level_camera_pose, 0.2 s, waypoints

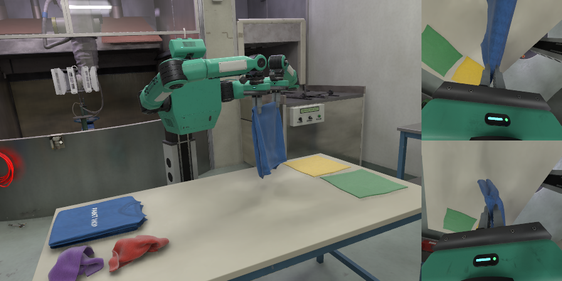R 197 185 1264, 0 100 0, -80 -1 59, 8. L 316 186 1424, -6 100 -7, -80 -1 60, 8. Base. Camera 1383, -2 23 97, 100 7 0
R549546566500600500420499559008 L579546606494600493420499560008 B500500500

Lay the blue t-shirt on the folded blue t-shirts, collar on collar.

R547546576499600500436500577005 L586546608493600495436499577006 B500499500
